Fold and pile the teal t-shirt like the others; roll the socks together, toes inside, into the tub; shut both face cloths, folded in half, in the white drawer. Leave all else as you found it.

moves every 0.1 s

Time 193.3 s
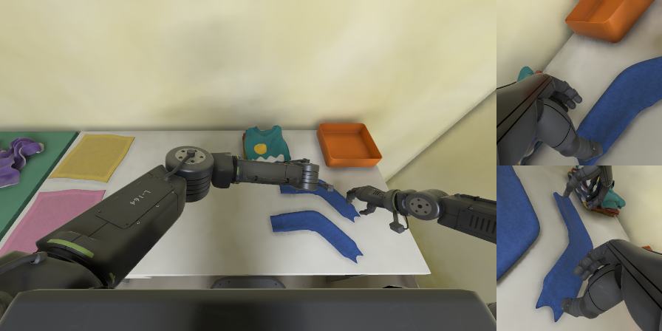C556 R588650313500600500438500579034t512516604i517562605m504563605r490564602l477566592e626558244 L544650339500600499479499402059t513496604i517425605m503425605r489425602l477426592e466584303 E500554

hold
hold
hold
hold
R498506499 L499505499e502508496
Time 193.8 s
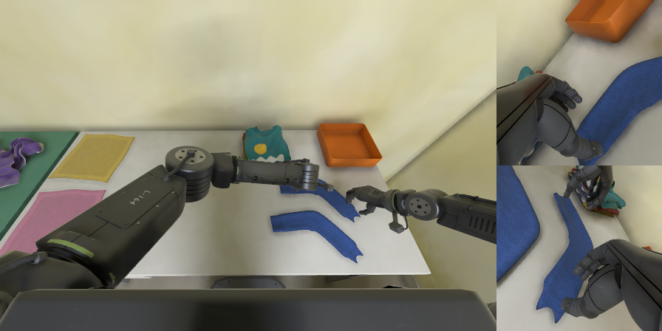C556 R588650313500600500438500579034t512516604i517562605m504563605r490564602l477566592e626558244 L544650339500600499479499402059t513496604i517425605m503425605r489425602l477426592e466584303 E500554

R497512500 L499511499e502515492
R497517500 L499517499e503521488
R497518501e497508514 L498519499e504523486
R498519501 L499520499e504523485
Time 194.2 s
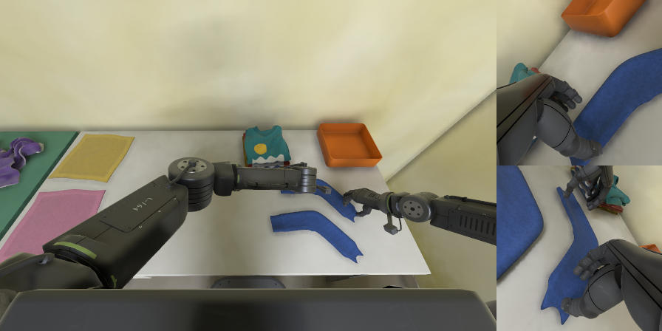C556 R588656313500600500438500579034t512516604i517562605m504563605r490564602l477566592e625559248 L544656339500600499479499402059t513496604i517425605m503425605r489425602l477426592e467590300 E500554

R497518500 L498519499e505521485
R498513500 L499513498e504515489
hold
L499502499
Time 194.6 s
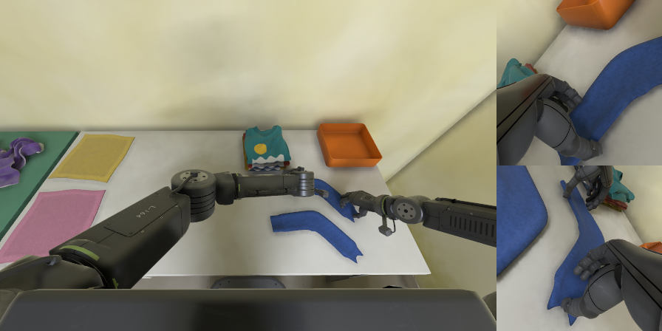C556 R587660314500600500438500579034t512516604i517562605m504563605r490564602l477566592e625562251 L544660339500600499479499402059t513496604i517425605m503425605r489425602l477426592e467595297 E500554

Ri500501500
Rm500501500
hold
R498499499t500505500i500496500m500496500r500495500l500496500 L499499499t500494500i500506500m500505500r500505500l499503500
R497499500 Ll499503500
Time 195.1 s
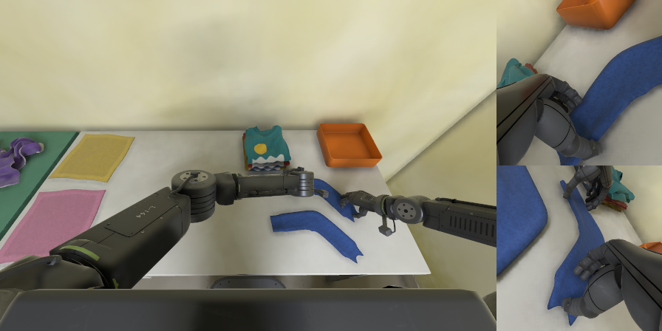C556 R587660314500600500438500579031t512517604i517561605m504561605r490562602l477564592e625562251 L544660339500600499479499402054t513494604i517427605m503427605r490427602l477429593e467595296 E500554

R496499501r500495500l500496500 Lm500505500l499502499
R496499502t500504500i500496500m500496500r500495500l500495500 Lt500495500i500505500m500505500r500505500
R496499503t500504500i500496500m500496500r500495500l500495500 Lt500495500i500505500m500505500r500505500
R495499503m500496500r500495500l500495500 Li500505500m500505500r500505500l500502499
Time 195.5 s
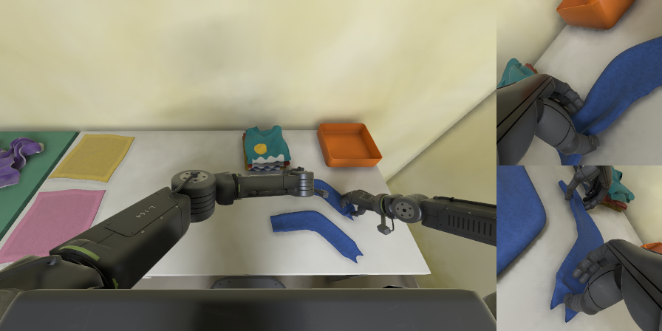C556 R587660315500600500438500579021t513522604i517556605m504556605r490556602l477558592e624562252 L544660339500600499479499402042t513488604i517434605m503433605r490433602l477430591e467595296 E500554

R495500503t500504500i500496500m500496500r500495500l500495500 Lt500496500i500505500m500505500r500505500l500505500
R495500502t500504500i500497500m500496500r500495500l500495500 Lt500496500i500505500m500505500r500505500l500506500
R496499502t500504500i500497500m500496500r500495500l500494500 Lt500496500i500505500m500505500r500505500l500506500
R496499502t500504500i501497500m500496500r500495500l500494500 Lt500496500i500505500m500505500r500505500l500506500
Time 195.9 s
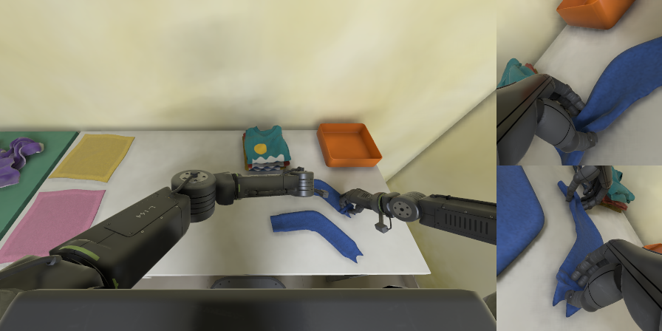C556 R586660316500600500438500579013t513526604i517552605m504551605r490550602l477552592e624562253 L544660339500600499479499402032t513484604i517439605m503439605r490438602l477437591e467595296 E500554

R496499502t500504500i501497500m500496500r500495500l500494500 Lt500496500i500505500m500505500r500505500l500506500
Rt500504500i500497500m500496500r500495500l500494500 Lt500496500i500505500m500505500r500505500l500506500
Rt500505500i500497501m500496501r500495500l500494500 Lt500496500i500505500m500505500r500505500l500505500
Rt500505500i500497501m500496501r500495500l501494500 Lt500496500i500505500m500505500r500505500l500505500
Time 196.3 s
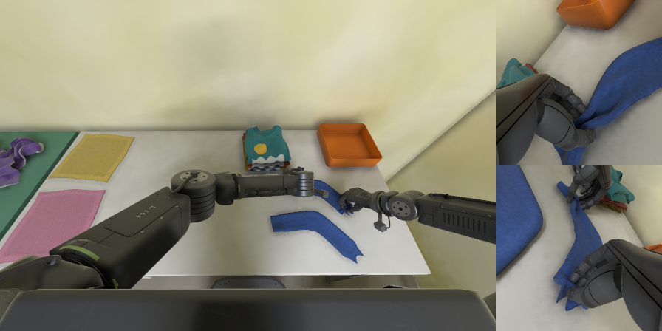C556 R585660316500600500438500579004t513531605i518548605m504547605r490544603l476544592e624562254 L544660339500600499479499402022t513480604i517445605m503445606r490444602l476444592e467595296 E500554

Rt500505500i500496500m500495500r500494500l501494500 Lt500496500i500505500m500506500r500505500l500505500
Rt500505500i500494500m500494500r500495500 Lt499496500i500505500m500506500r500505500l501505500
Rt500506500i500494500m500494500 Lt499495500i500505500m500506500r500505500l501505500
Rt500508499i500494499m500494499 Lt500495500i500505500m500506500r500506500l500505500
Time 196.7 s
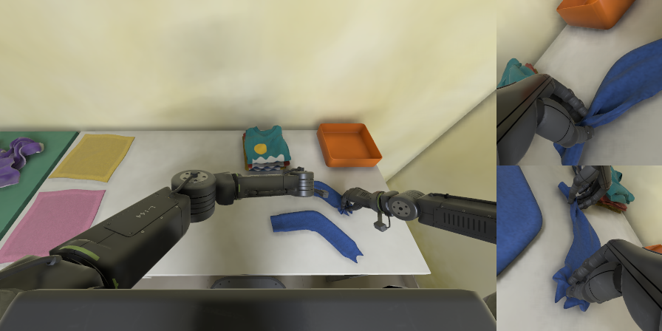C556 R585660316500600500438500579000t513532606i518544606m504543607r490539603l477540592e624562254 L544660339500600499479499402011t512475605i517451605m503452606r490450602l477450592e467595296 E500554

Ri500496499m500498499 Lt500495500i500505500m500506500r500506500l500505500
Rt501521492i499489496m500494496 Lt500495500i500506500m500506500r500506500l500505500
Rt504535482i497481491m501490494 Lt500494500i500506500m500506500r500506500l500505500
Rt506544472i497476487m501486492 Lt500494500i500507499m500507499r500506500l500505500
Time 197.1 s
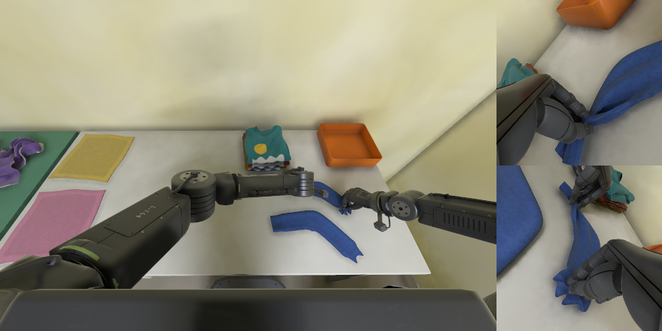C556 R585660316500600500438500579000t512538605i519542606m502540605r490539603l477539592e624562254 L544660339500600499479499402003t513472605i517455606m503457607r489457603l477456592e467595297 E500554

Rt506540474i496477487 Lt500492500i500507498r500505500l500505500
Rt507532478m502491495 Lt500494499i500504499m500504498
Lt502478492i499512495m501508496
Rt507527481 Lt504464481i497520490m502512493
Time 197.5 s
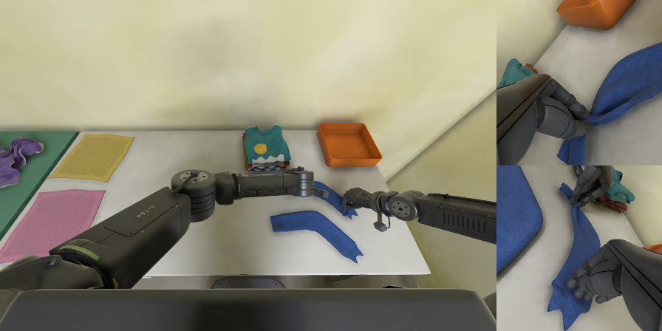C556 R585660316500600500438500579000t511549601i518539604m504533601r490538603l477539592e624562254 L544660339500600499478499402001t513471606i519457606m503459607r489461603l477460592e467595297 E500554

Ri497481489 Lt506456472i496525486m502515491
Rt507527481
Lt506457473
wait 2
R498492498 L499493499
R498485498 L499486498e497500501
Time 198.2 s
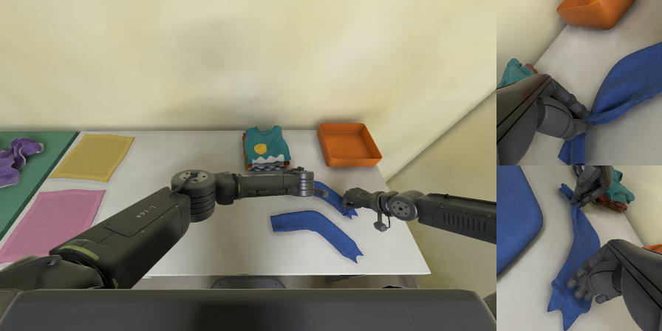C556 R585660316500600500438500579000t511549601i518539604m504533601r490538603l477539592e624562254 L544660339500600499478499402000t513470605i519457606m503458607r489461603l477460592e467595297 E500554

R498479497 L498479497
R497477497 L498477497
R497476496 L498476497
R497478497 L499477497
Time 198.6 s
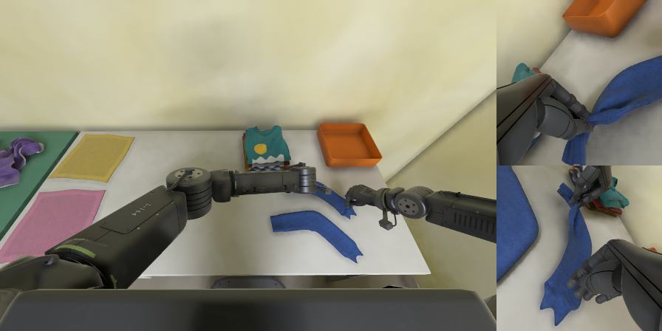C556 R585653316501600500438500579000t511550601i518539604m504533601r490538603l477539592e625560249 L543653338500600500479500402000t513470605i519457606m503458607r489461603l477460592e465594298 E500554

R498484497t501487505i500503501m499509504r500504500l500504500 L499484498
Ri500503500m499509503
Ri501502499
Rt500490503r500501500
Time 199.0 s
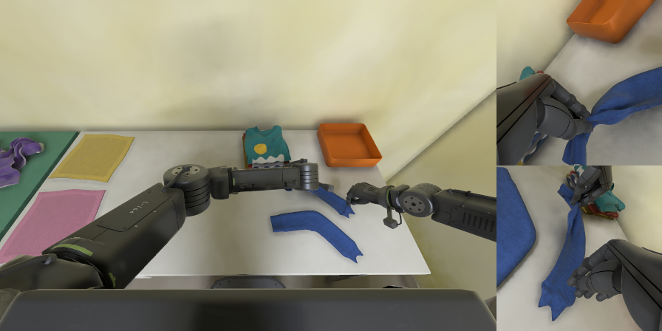C556 R585649315501600500439500579000t511546602i519542605m504534601r490542602l477542592e626559246 L543649338500600500478500402000t513470605i519457606m503458607r489461603l477460592e464593299 E500554

Ri501500500
Rt499490503m498507504
hold
Rt498489503
Ri501501500
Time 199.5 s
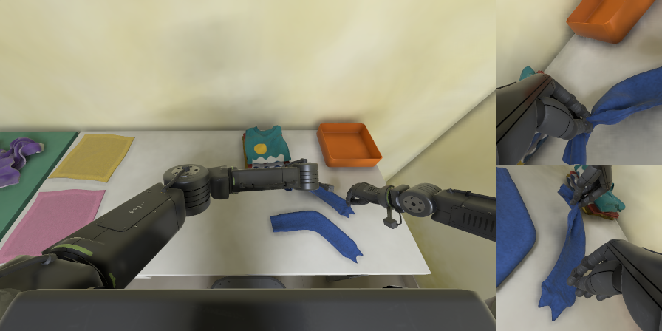C556 R585649315500600500438500579000t512546602i520542605m504535601r490542602l477543592e626559246 L543649338500600499479499402000t513470605i519457606m503458607r489461603l477460592e464593299 E500554

hold
Rt498493502i501499500m499506504
hold
R498500500t497493502i500499500r500501500l500501500
R498502501t497484503i501507502m498514504r499509501l498509501
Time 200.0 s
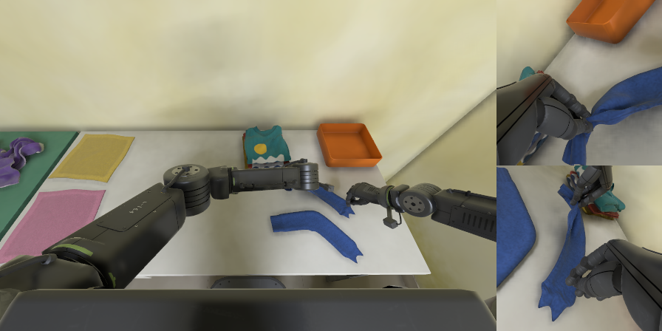C556 R585649315500600500438500579000t513546602i521541604m504535601r490542602l477544592e626559246 L543649338500600499479499402000t513470605i519457606m503458607r489461603l477460592e464593299 E500554

R497505502t496471504i502519503m498525505r499521501l498518501
R496507502t497466503i501527501m497532504r500524500l499521500 L499499499
R496508502t497470502i500523500m500524502r501516499l501518499
R496508502t500484499i498513498m501513499r501509499l501511499
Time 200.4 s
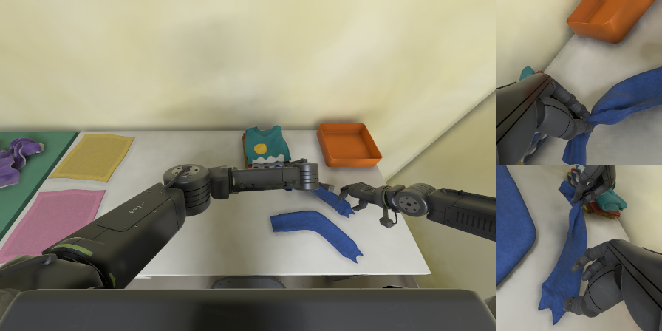C556 R584652316500600500438500579040t509514605i522567606m502566606r489566603l476566592e625559248 L543649338500600499478499402000t513470605i519457606m503458607r489461603l477460592e464593299 E500554

R496508502i498505499r500504499l501507499
R496508502t501497500i497501500
R496507502t502499500i498500500
Rt502500500m501500500
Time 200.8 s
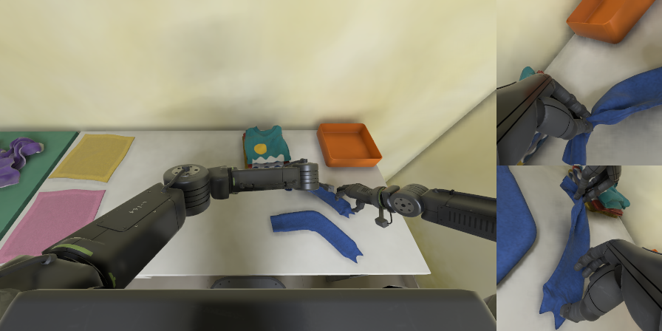C556 R583655317500600500438500579047t511509605i519569606m502569605r489569602l476571592e625561251 L543649338500600499479499402000t513470605i519457606m503458607r489461603l477460592e464593299 E500554

Ri499500500
Rt501501500
hold
Rt501501500i499499500
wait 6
R498505500
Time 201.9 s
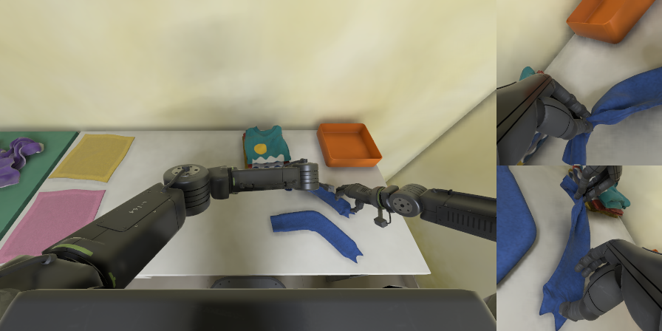C556 R583655317500600500438500579046t512510604i518568606m503569605r489569602l476571592e625561252 L543649338500600499479499402000t513470605i519457606m503458607r489461603l477460592e464593299 E500554

R496511501
R495516502
R494516502
R495511501
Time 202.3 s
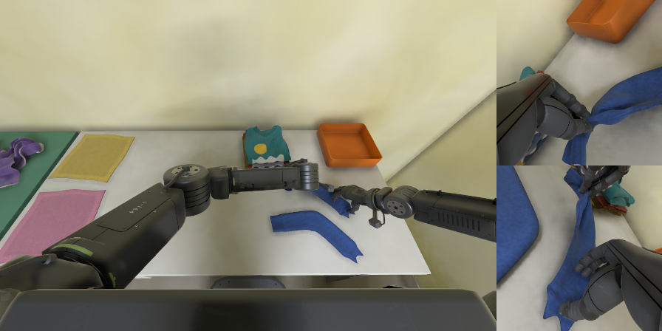C556 R582659318500600500438500579046t512510604i518568606m503569605r489569602l476571592e623563255 L543649338500600499479499402000t513470605i519457606m503458607r489461603l477460592e464593299 E500554

hold
Ri500501500
hold
Rm500500501
hold
Rt500505500i500495500m500496500r500495500l501495500
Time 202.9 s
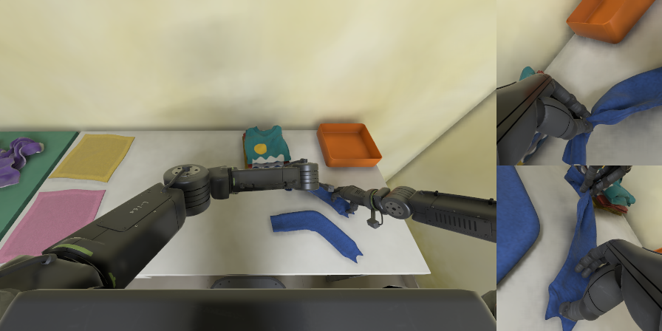C556 R582660319500600500439500579045t512510604i517567605m503568605r489569602l476571592e623564256 L543649338500600499479499402000t513470605i519457606m503458607r489461603l477460592e464593299 E500554

R498501499m500495500
R498501500r500495500l500495500
R498501500t500504500i500495500m500495500r500495500l500495500
R498501500t500504500i500495500m500496500r500495500l500495500
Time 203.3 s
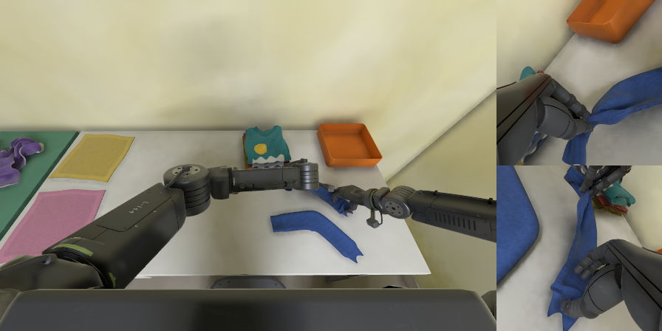C556 R581660319500600500439500579036t512515604i517564605m503563605r489563602l477565592e623564256 L543649338500600499479499402000t513470605i519457606m503458607r489461603l477460592e464593299 E500554

R498501500t500504500i500495500m500496500r500495500l500495500
R498501500t500504500i500495500m500496500r500495500l500495500
R498501500t500504500i501495500m500496500r500495500l500495500
R498501500t500504500i501495500m500496500r500495500l500495500
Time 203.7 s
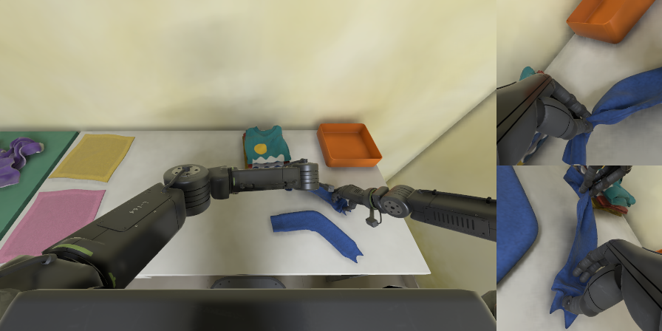C556 R581660320500600500438500579028t512519605i517559605m503559605r489557602l477559592e623564257 L544649338500600499479499402000t513470605i519457606m503458607r489461603l477460592e464593299 E500554

R498501500t500505500i500494500m500496500r500495500l500495500
R497501500t500505500i500495500m500496500r500495500l500495500
Rt500505500i500494500m500496500r500495500l500495500
R498502500t500505500i500494500m500496501r500495500l500495500
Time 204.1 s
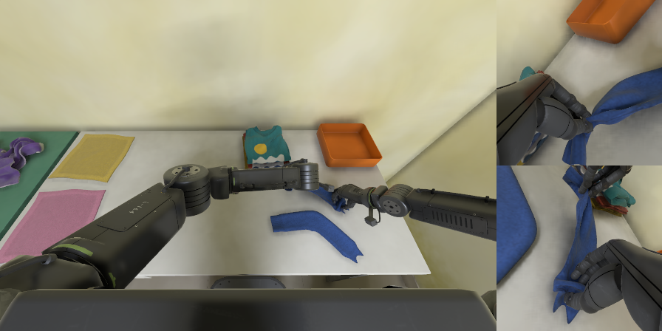C556 R581660320500600500438500579019t512523605i518554606m503555605r489552602l477553592e623564257 L544649338500600499478499402000t513470605i519457606m503458607r489461603l477460592e464593299 E500554

R498502500t500505500i500494500m500496501r500495500l500495500
Rt500505500i500494500m500495500r500495500l500495500
R499502499t500505500i500493500m500494500r500495500l500495500
Rt500506500i500493500m500495500r500495500l500495500
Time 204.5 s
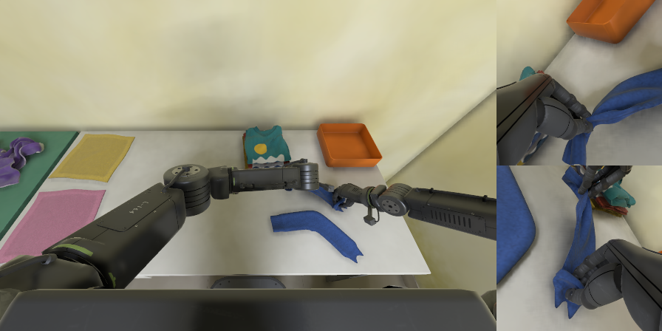C556 R580660321500600500438500579006t513529605i518547606m503548605r489545602l476547592e623565258 L544649338500600499479500402000t513470605i519457606m503458607r489461603l477460592e464593299 E500554

Rt500506500i500493499m500495500r500495500l501494500
Rt500506500i500492498m500494500r500495500l501495500
Rt500507500m500494500
Rt500503499i500496499m500494500
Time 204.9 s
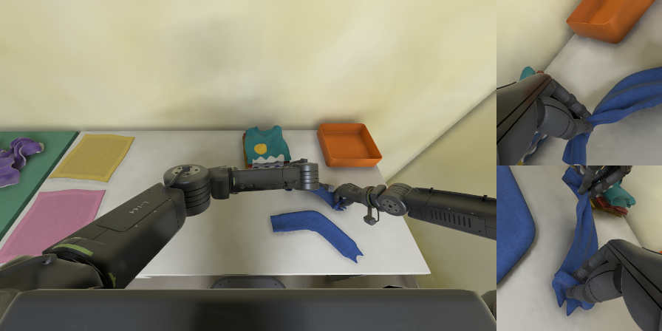C556 R580660321500600500438500579000t513531606i519543606m503544606r489539602l477541592e623565258 L544649338500600499479500402000t513470605i519457606m503458607r489461603l477460592e464593299 E500554

Rt500510497i499494498m500497498
Rt501519493i498490496m501495497
Rt502527489i498486494m501494496
R500502498t503528488i498485493m501493496
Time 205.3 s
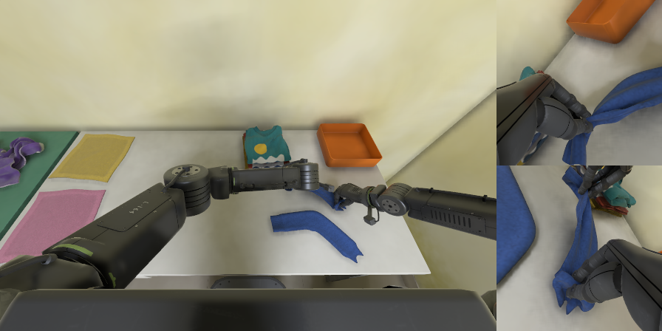C556 R580660321500600500438500579000t512531606i517543606m504543606r489539602l477540592e623565258 L544649338500600499479500402000t513470605i519457606m503458607r489461603l477460592e464593299 E500554

hold
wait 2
R499495498
R499488497
R498482497
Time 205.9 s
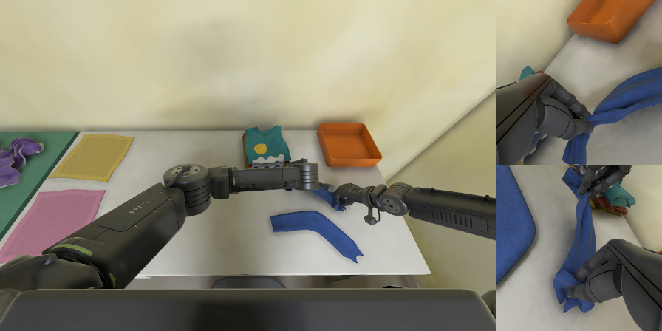C556 R580659320501600500438500579000t512532606i517544606m504543606r489539602l477540592e623564257 L543649338500600499479499402000t513470605i519457606m503458607r489461603l477460592e464593299 E500554

R498479496
R498478496
R498479497
R497485497
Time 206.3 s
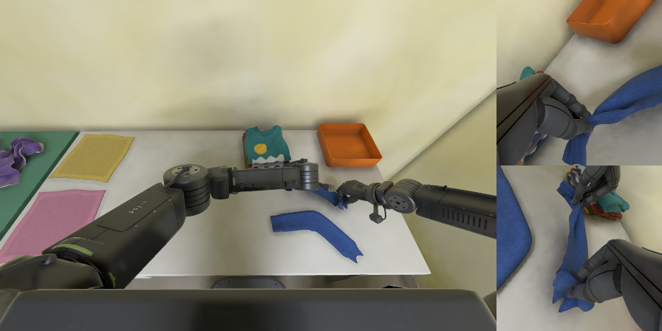C556 R580652320501600500439500579000t512532606i517544606m504543606r489539602l477540592e624561253 L543649338500600499479500402000t513470605i519457606m503458607r489461603l477460592e464593299 E500554

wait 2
R499499499
R499499499
hold
R499498498 L499498497
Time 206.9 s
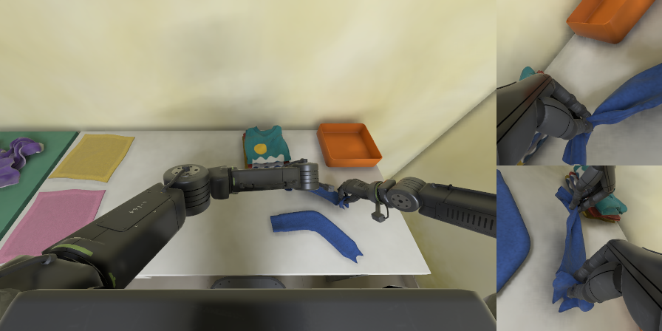C556 R580650319500600500438500579000t512532606i517544606m504543606r489539602l477540592e625561252 L543649338500600499479499402000t513470605i519457606m503458607r489461603l477460592e464593299 E500554

R498497495 L498497495
R497496493 L497496492500499500500
R497495490 L496496490
R496494488500499500500 L495495488
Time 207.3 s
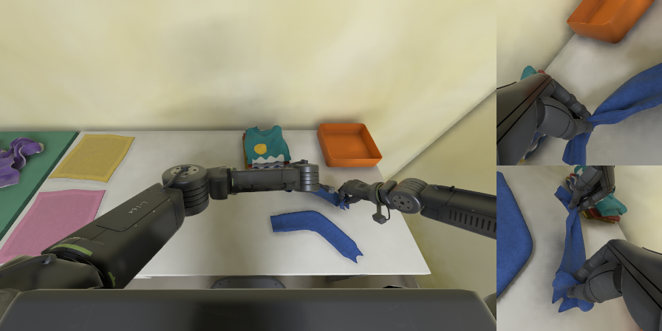C556 R579650318500600500438500579000t512532606i517544606m504543606r489539602l477540592e625560250 L543648336500600499479499402000t513470605i519457606m503458607r489461603l477460592e463593299 E500554

R496493487 L494494486500499500500
R496493485500499500500 L494494485
R495493484500499500500 L494494483500499500500e494500502
R495493483500498500500 L494494482500499500500e495492506
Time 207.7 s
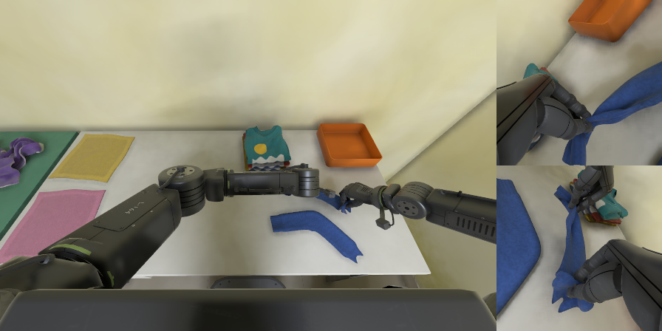C556 R579647313500600500438500578000t512532606i517544606m504543606r489539602l477540592e626559246 L541647331500600500480500402000t513470605i519457606m503458607r489461603l477460592e461594299 E500554

R495494482 L494494480500498500500e497480513
R495494481 L493495480e499471517
R495496479500499500500 L492496479e501468517
R495497479500498500500 L491497478500499500500e503468515
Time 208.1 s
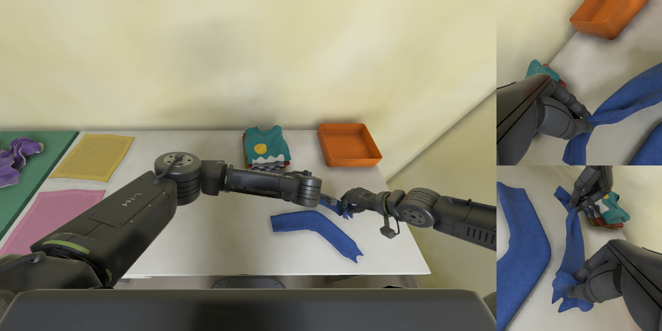C556 R577646308500600500437500577000t512532606i517544606m504543606r489539602l477540592e626557241 L540645325500600500482500402000t513470605i519457606m503458607r489461603l477460592e460587304 E500554

R495499478 L491498477e505470512
R494500478500498500500 L491500476499498501500e507473509
R494502477 L491501477499498501500e508477507
R494504478500498500500 L491504477e509481505
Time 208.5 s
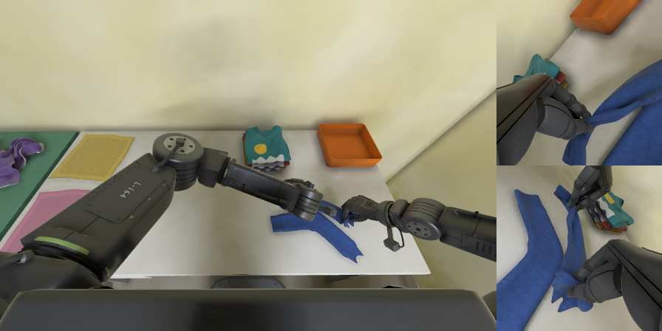C556 R576646302500600500435500576000t512532606i517544606m504543606r489539602l477540592e627556237 L537645319500600500483500401000t513470605i519457606m503458607r489461603l477460592e461578307 E500554

R495506479 L492505478500498500500e510484503
R494508480 L493507479e510488501
R495510482500499500500 L494509481e509491500
R495511484 L494511483500499500500e510497498
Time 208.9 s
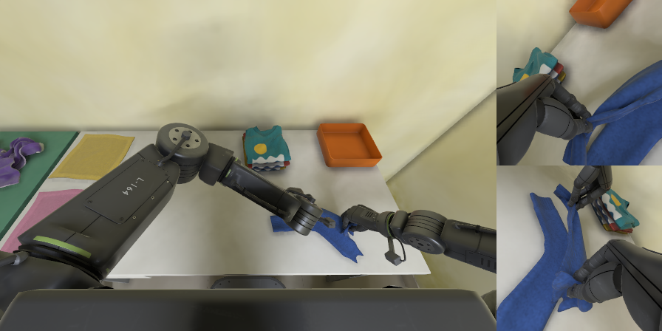C556 R575648295500600500434500575000t512532606i517544606m504543606r489539602l477540592e627556235 L535647311500600500485500401000t513470605i519457606m503458607r489461603l477460592e464573308 E500554

R495512486500498500500 L495512485e508500498
R495513488 L496513486499499501500e508503497
R495513489 L497513488e507506496
R495512490 L497513490500499500500e505507496
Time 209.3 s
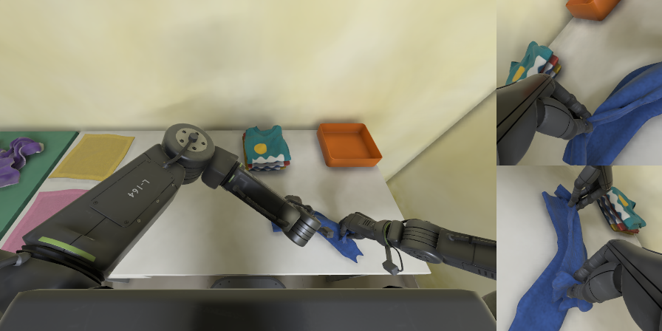C556 R573652291500600500433500574000t512532606i517544606m504543606r489539602l477540592e626557236 L533652307500600499486499401000t513470605i519457606m503458607r489461603l477460592e466574307 E500554

R496511491500499500500 L497512491500499500500e504508496
R496510492 L497511492e504508496
R497510493 L498510493500499500500e503507497
R497507495 L499507495
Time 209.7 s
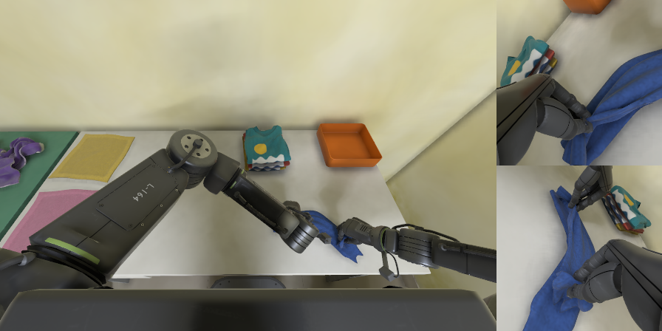C556 R572656288500600500432500573000t512532606i517544606m504543606r489539602l477540592e626558238 L533656304500600500487500401000t513470605i519457606m503458607r489461603l477460592e467576306 E500554

hold
hold
L498500499
hold
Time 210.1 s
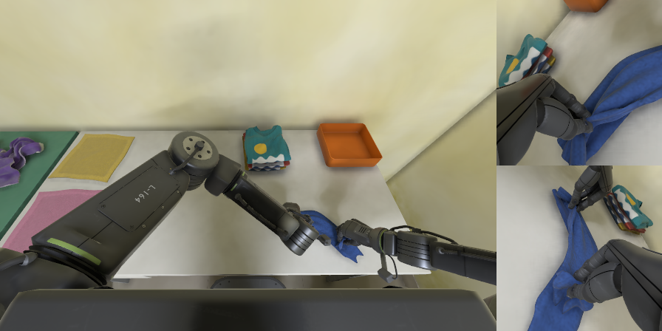C556 R572657288500600500432500573000t512532606i517544606m504543606r489539602l477540592e626558238 L533657304500600500487499401000t513470605i519457606m503458607r489461603l477460592e468577306 E500554

R499500499
hold
hold
hold
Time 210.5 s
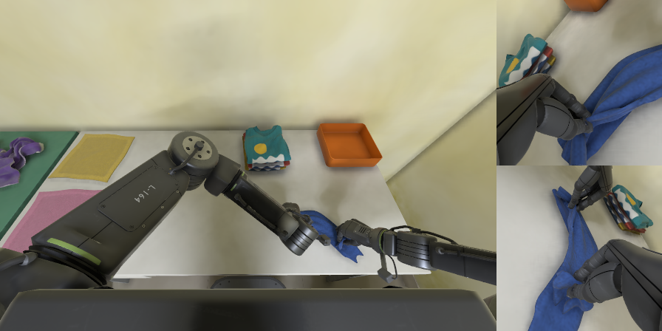C556 R572657288500600500432500573000t512532606i517544606m504543606r489539602l477540592e626558238 L533657304500600499487499401000t513470605i519457606m503458607r489461603l477460592e468577306 E500554

hold
hold
hold
R500500499
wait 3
R500500501 L501500501500499500500
R500500502 L501500502500498500500
R501500503 L502499503500497500500
